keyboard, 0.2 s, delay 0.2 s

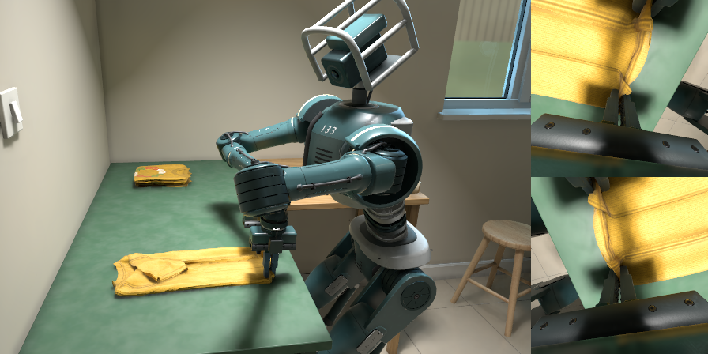R 6 599 1113, -3 100 -8, -98 -5 -18, 6. L 27 600 995, -5 100 0, 98 5 20, 6. Base. Camera 616, 1 33 95, 100 -3 0

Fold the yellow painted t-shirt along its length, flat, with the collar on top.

R> a2 r5 l1 x1 L> a1 r5 l1 x1
